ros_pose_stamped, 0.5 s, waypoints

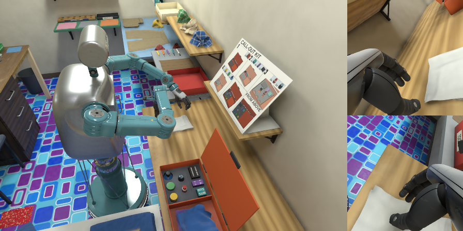R 363 97 90, -15 -25 -96, 20 94 -28, 36, tips 15 22 125, 21 72 126, 4 73 125. L 560 146 70, 18 -27 -94, -56 76 -33, 38, tips 15 -21 124, 21 -73 125, 4 -74 125. Base. Camera 234 -949 1012, 17 73 -66, 97 -23 0
right_pose: {position: {x: 0.3634, y: 0.0966, z: 0.0902}, orientation: {x: -0.113, y: -0.982, z: 0.134, w: 0.063}}
right_gripper: {position: 0.0356}
right_thumb: {thumb_x: 0.0150, thumb_y: 0.0217, thumb_z: 0.1246}
right_index: {index_x: 0.0212, index_y: 0.0721, index_z: 0.1255}
right_middle: {middle_x: 0.0042, middle_y: 0.0725, middle_z: 0.1252}
left_pose: {position: {x: 0.5598, y: 0.1465, z: 0.0699}, orientation: {x: -0.308, y: 0.936, z: -0.162, w: 0.045}}
left_gripper: {position: 0.0379}
left_thumb: {thumb_x: 0.0145, thumb_y: -0.0206, thumb_z: 0.1240}
left_index: {index_x: 0.0208, index_y: -0.0734, index_z: 0.1249}
left_middle: {middle_x: 0.0038, middle_y: -0.0736, middle_z: 0.1250}
base: {forward: 0.0000, left: 0.0000, turn_left: 0.000}

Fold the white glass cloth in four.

right_pose: {position: {x: 0.4864, y: 0.0289, z: 0.0914}, orientation: {x: -0.388, y: -0.921, z: 0.027, w: 0.010}}
right_gripper: {position: 0.0360}
right_thumb: {thumb_x: 0.0152, thumb_y: 0.0214, thumb_z: 0.1246}
right_index: {index_x: 0.0212, index_y: 0.0722, index_z: 0.1255}
right_middle: {middle_x: 0.0042, middle_y: 0.0727, middle_z: 0.1252}
left_pose: {position: {x: 0.5574, y: 0.1489, z: 0.0874}, orientation: {x: -0.445, y: 0.892, z: -0.078, w: 0.027}}
left_gripper: {position: 0.0413}
left_thumb: {thumb_x: 0.0155, thumb_y: -0.0186, thumb_z: 0.1240}
left_index: {index_x: 0.0208, index_y: -0.0751, index_z: 0.1249}
left_middle: {middle_x: 0.0038, middle_y: -0.0753, middle_z: 0.1250}
base: {forward: 0.0000, left: -0.0001, turn_left: 0.000}
